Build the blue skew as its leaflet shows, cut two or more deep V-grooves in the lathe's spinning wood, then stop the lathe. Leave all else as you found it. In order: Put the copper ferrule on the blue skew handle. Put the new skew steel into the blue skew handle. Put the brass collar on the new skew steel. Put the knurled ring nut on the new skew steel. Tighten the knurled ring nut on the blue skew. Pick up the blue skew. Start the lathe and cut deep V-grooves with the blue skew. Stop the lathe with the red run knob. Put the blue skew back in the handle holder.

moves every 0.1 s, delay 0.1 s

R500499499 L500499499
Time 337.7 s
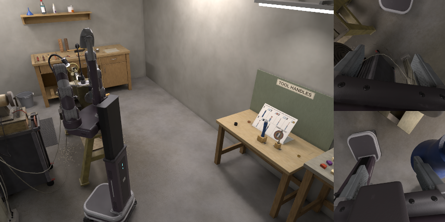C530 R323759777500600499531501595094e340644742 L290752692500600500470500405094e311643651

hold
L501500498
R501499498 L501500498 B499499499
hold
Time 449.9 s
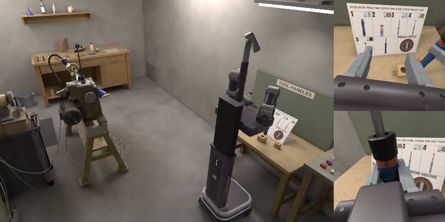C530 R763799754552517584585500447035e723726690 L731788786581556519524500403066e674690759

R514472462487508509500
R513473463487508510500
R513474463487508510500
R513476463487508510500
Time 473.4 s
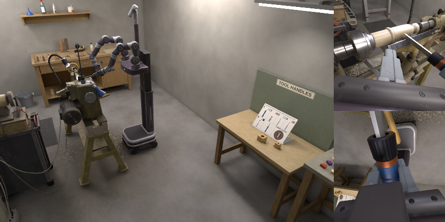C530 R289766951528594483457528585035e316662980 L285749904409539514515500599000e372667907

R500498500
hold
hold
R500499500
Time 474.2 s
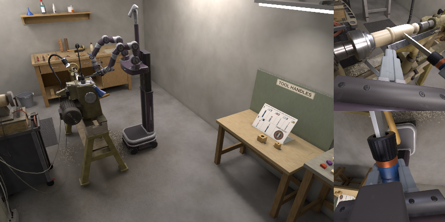C530 R288766951528594483457528585035e315662980 L286749904409539514515500599000e372667907

hold
R501498500
hold
hold
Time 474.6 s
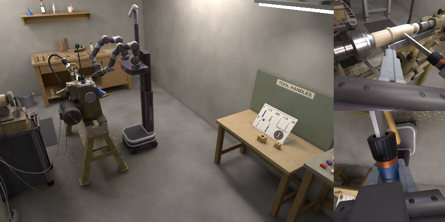C530 R288766951528594483457528586035e315662980 L286749904409539514515500599000e372667907

R500499500
hold
R500498499
hold
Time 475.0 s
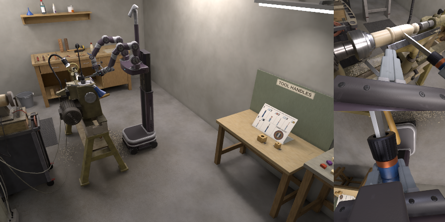C530 R288766951528594483457529585035e315662980 L286749904409539514515500599000e372667907

R499499499
hold
hold
hold
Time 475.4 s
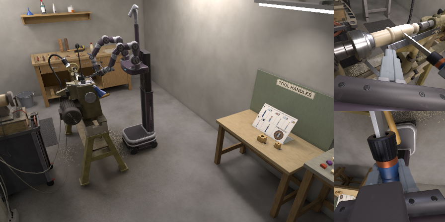C530 R288766950528594483457529586035e315662980 L286749904409539514515500599000e372667907

hold
hold
hold
hold
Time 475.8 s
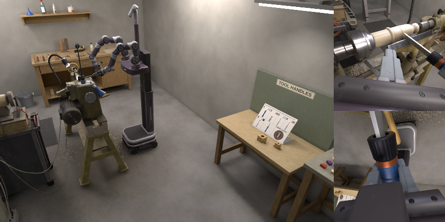C530 R288766950528594483457529586035e315662980 L286749904409539514515500599000e372667907

hold
hold
R499498499
hold
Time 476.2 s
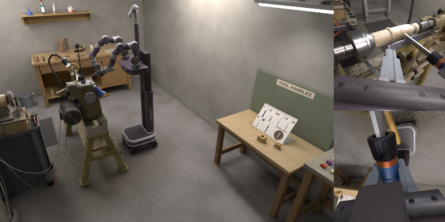C530 R288766950528594483457528586035e315662980 L286749904409539514515500599000e372667907

hold
hold
hold
hold
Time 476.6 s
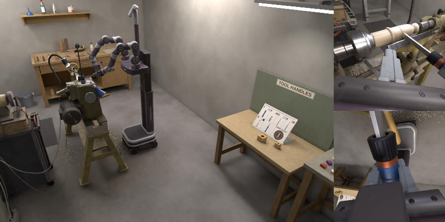C530 R288766950528594483457528586035e315662980 L286749904409539514515500599000e372667907

R499499499
hold
hold
R499498499
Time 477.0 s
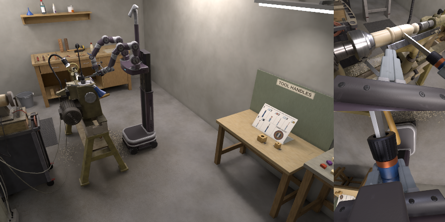C530 R288767950528594483457529586035e315662980 L286749904409539514515500599000e372667907

hold
hold
R498499499
hold
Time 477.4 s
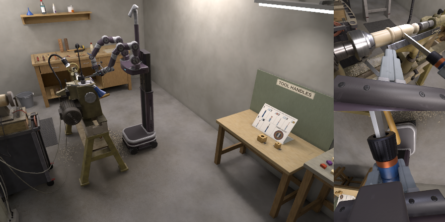C530 R288766950528594483457528586035e315662980 L286749904409539514515500599000e372667907

hold
hold
hold
hold
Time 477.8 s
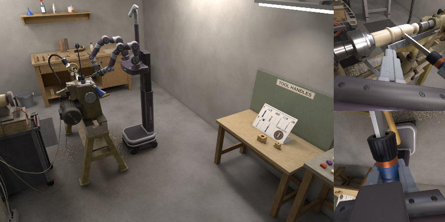C530 R288767950528594483457529585035e315663980 L286749904409539514515500599000e372667907

hold
R498498498
hold
R498499499500500500500
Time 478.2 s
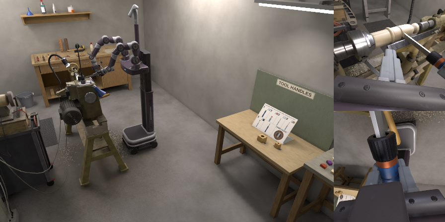C530 R287766950529594483457529586035e315663980 L286749904409539514515500599000e372667907

hold
hold
hold
hold
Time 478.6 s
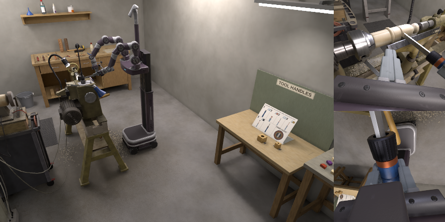C530 R287767950529594483457529585035e315663980 L286749904409539514515500599000e372667907

hold
hold
hold
hold
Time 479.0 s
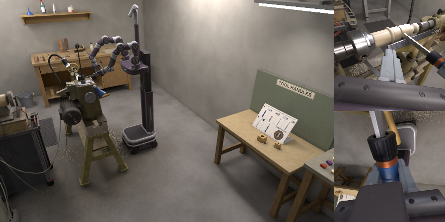C530 R287767950529594483457529585035e314663980 L286749904409539514515500599000e372667907

hold
hold
hold
hold
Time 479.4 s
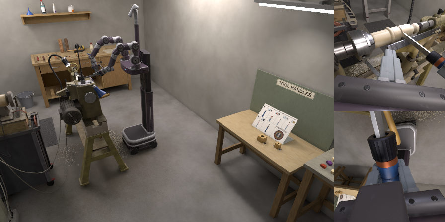C530 R287767950529594483457529585035e314663980 L286749904409539514515500599000e372667907

R499499498
hold
R498499499
hold
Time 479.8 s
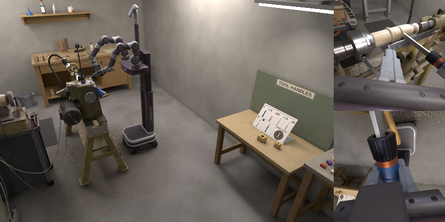C530 R287767950528594483457529586035e314663980 L286749904409539514515500599000e372667907

hold
hold
hold
hold
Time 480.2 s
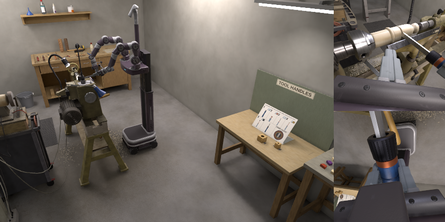C530 R287767950529594483457529585035e314663980 L286749904409539514515500599000e372667907

hold
hold
hold
R498499498
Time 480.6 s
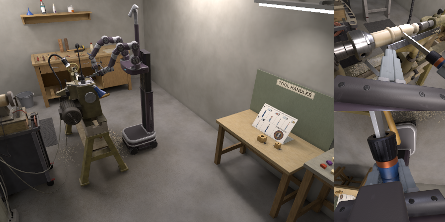C530 R287767950529594483457529585035e314663980 L286749904409539514515500599000e372667907

hold
hold
hold
hold
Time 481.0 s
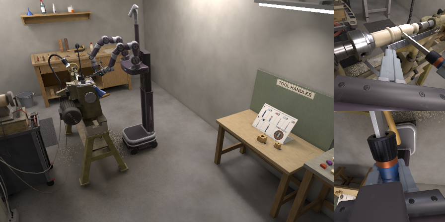C530 R287767950529594483457529586035e314663979 L286749904409539514515500599000e372667907

hold
hold
hold
hold
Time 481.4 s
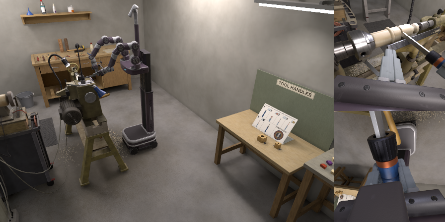C530 R287767950529594483457529586035e314663979 L286749904409539514515500599000e372667907

hold
hold
hold
hold
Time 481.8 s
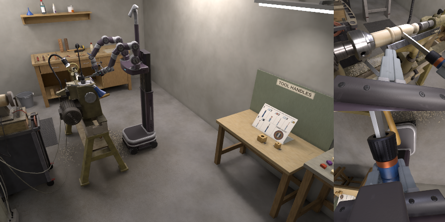C530 R287767950529594483457529586035e314663979 L286749904409539514515500599000e372667907

hold
hold
R498499499
hold
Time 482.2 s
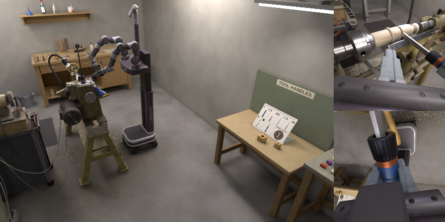C530 R287767950529594483457529586035e314663979 L286749904409539514515500599000e372667907

hold
hold
hold
R498498498
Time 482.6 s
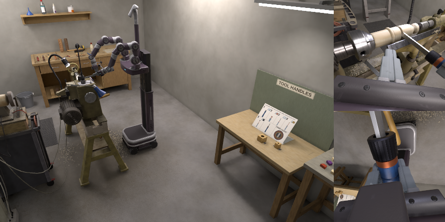C530 R287767950529594483457529586035e314663979 L286749904409539514515500599000e372667907

hold
hold
hold
R498499499
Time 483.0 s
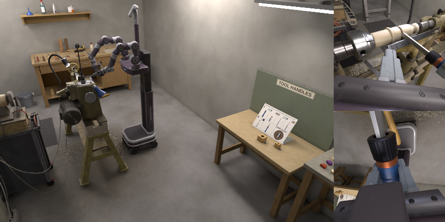C530 R287767950529594483457529586036e314663979 L286749904409539514515500599000e372667907

hold
hold
hold
hold
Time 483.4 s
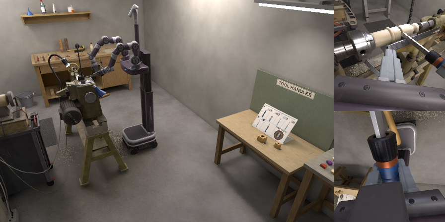C530 R287767950529594483457529586035e314663979 L286749904409539514515500599000e372667907

hold
hold
hold
hold
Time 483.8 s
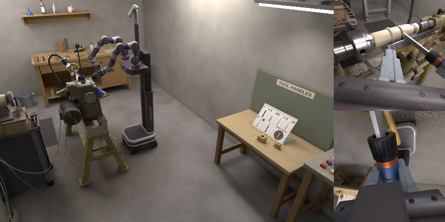C530 R287767950529594483457529586035e314663979 L286749904409539514515500599000e372667907

hold
hold
R498498499
hold
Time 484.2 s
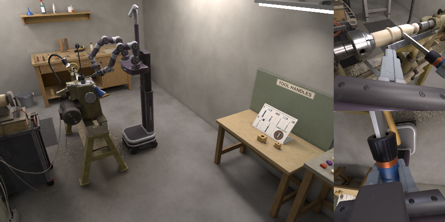C530 R287767950529594483457529586035e314663979 L286749904409539514515500599000e372667907

hold
hold
hold
hold
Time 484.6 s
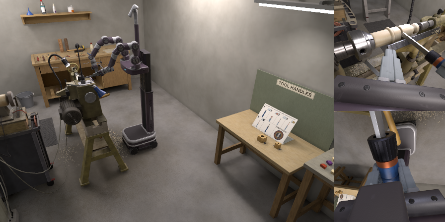C530 R287767950529594483457529586035e314663979 L286749904409539514515500599000e372667907

hold
hold
hold
hold
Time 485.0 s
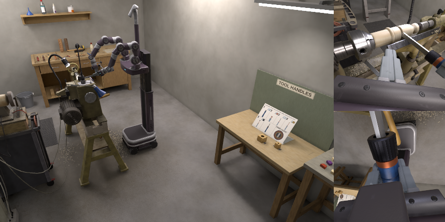C530 R287767950529594483457529586035e314663979 L286749904409539514515500599000e372667907

hold
R497498498
hold
hold
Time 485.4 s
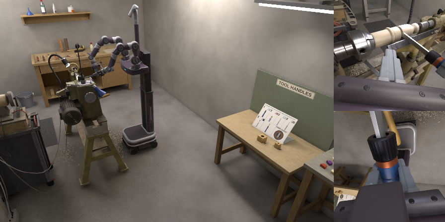C530 R287767950529594483457529586035e314663979 L286749904409539514515500599000e372667907

hold
hold
hold
hold
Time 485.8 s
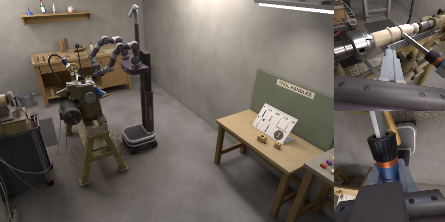C530 R287767950529594483457529586035e314664979 L286749904409539514515500599000e372667907

hold
hold
hold
R499498500
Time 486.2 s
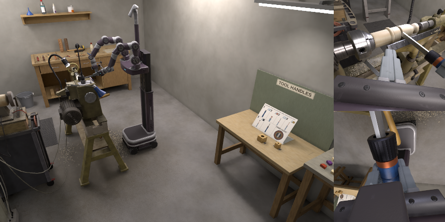C530 R287767950529594483457529586035e314664979 L286749904409539514515500599000e372667907

R502498501
R505497503
R509496504
R511495506
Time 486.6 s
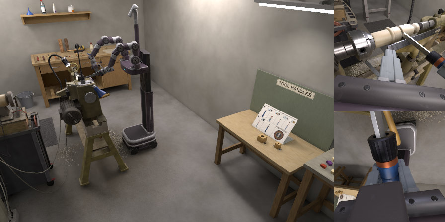C530 R287767950529594483457528586035e315663980 L285750904409539514515500599000e372667907

R511494506
R508490504
R505486503
R500485505
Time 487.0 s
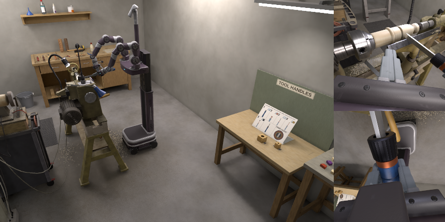C530 R291765952529594483457529586035e317660981 L286749904409539514515500599000e372667907

R496489509e502497503 Le496498498
R492494513
R491499515
R494504510
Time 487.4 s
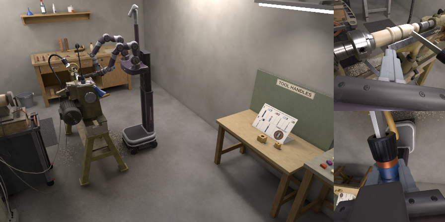C530 R289761955529594483457529586035e318658984 L286749904409539514515500599000e371667907

R497507504
R500509500
R500508499
R500505498
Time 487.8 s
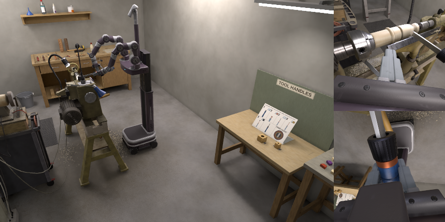C530 R287764958529594483457529586035e316660984 L285749904409539514515500599000e371667907

R499504499
R498502499
R497499498
R498498498
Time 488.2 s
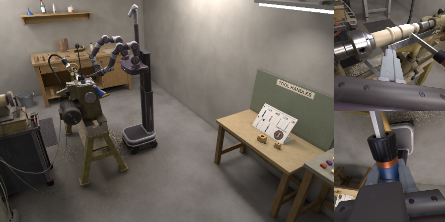C530 R286767957528594483457529585035e314662984 L286749904409539514515500599000e371667907

hold
R500499500
hold
R500498499
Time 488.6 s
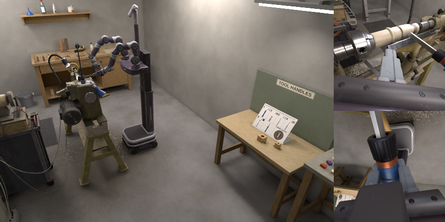C530 R285767957528594483457529585035e314663983 L286749904409539514515500599000e371667907

Re492495496
R499499499
hold
hold
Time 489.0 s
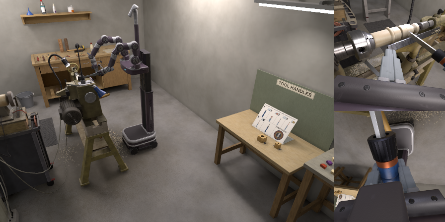C530 R285767957528594483457529585035e313662983 L286749904409539514515500599000e371667907

R499498499
R499498499
hold
R498499498
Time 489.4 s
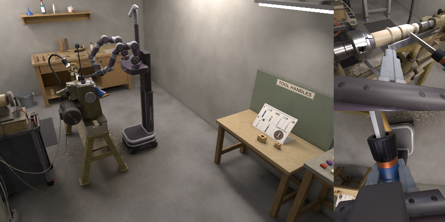C530 R285767957529594483457529586035e312662983 L286749904409539514515500599000e371667907

hold
hold
hold
hold
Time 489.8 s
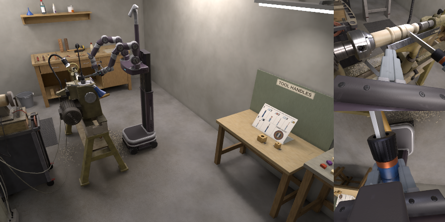C530 R284767956529594483457529586035e312663983 L286749904409539514515500599000e371667907

hold
hold
hold
hold
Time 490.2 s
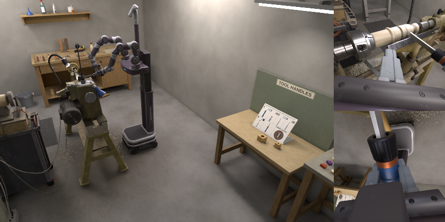C530 R284767956528594483457529586035e312663983 L286749904409539514515500599000e371667907

hold
hold
R498498499
hold
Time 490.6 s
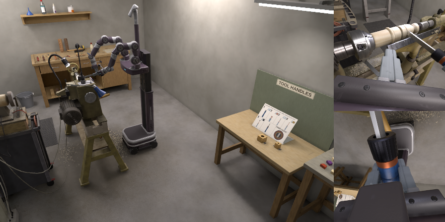C530 R284767956529594483457529586035e312663983 L286749904409539514515500599000e371667907

hold
hold
hold
hold
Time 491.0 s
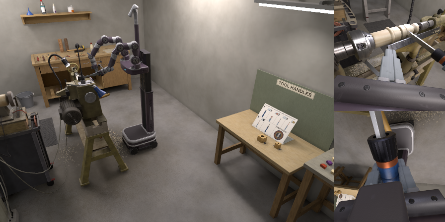C530 R284767956529594483457529586035e312663983 L286749904409539514515500599000e371667907

R498499499
hold
hold
hold
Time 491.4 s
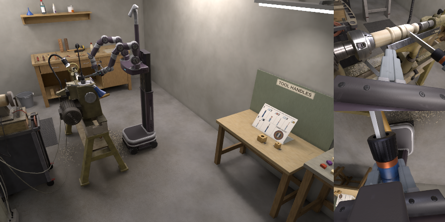C530 R284767956529594483457529585035e312663983 L286749904409539514515500599000e371667907

hold
R498499498
hold
hold
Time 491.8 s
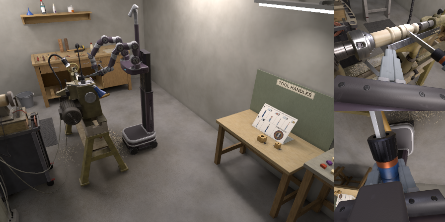C530 R284767956529594483457529586035e312663983 L286749904409539514515500599000e371667907

hold
hold
hold
hold
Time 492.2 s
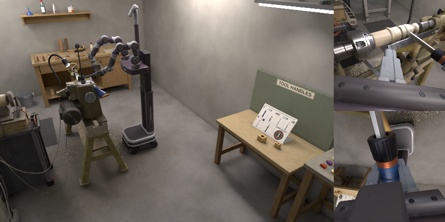C530 R284767956529594483457529586035e312663983 L286749904409539514515500599000e371667907

hold
R498499499
hold
hold
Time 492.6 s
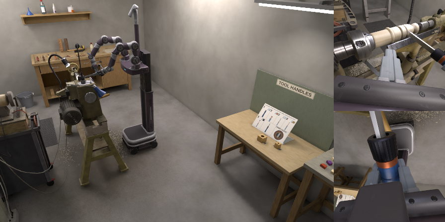C530 R284767956529594483457529586035e312663983 L286749904409539514515500599000e371667907

hold
hold
hold
hold
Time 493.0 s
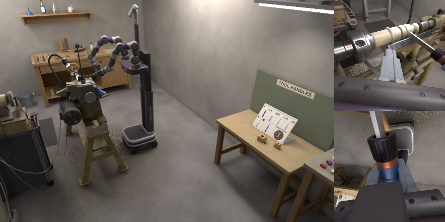C530 R284767956529594483457529585035e312663983 L286749904409539514515500599000e371667907

hold
hold
hold
hold
